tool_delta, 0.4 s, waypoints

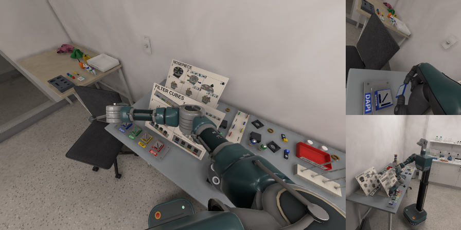R -302 562 442, -6 99 16, -32 -17 93, 16, tips 17 25 106, 17 67 108, 6 45 63, -10 42 56, -22 42 51. Base. Head -14 51. Camera 679, 0 78 63, 100 0 0

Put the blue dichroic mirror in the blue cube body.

R507495559497497515485t500504499i501492497m500499500r500500500l501499501 B500500500
